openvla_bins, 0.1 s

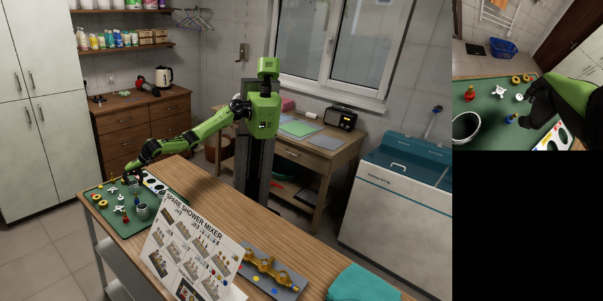R -444 157 1426, -4 88 47, -99 -8 7, 38, tips 15 20 124, 24 73 126, 6 73 125, -10 40 66. Base. Camera 1775, 3 -88 -47

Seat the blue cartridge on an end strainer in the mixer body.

128 138 134 128 130 129 101 128 128 128 128 128 128 128 128 128 128 128 128 128 128 128
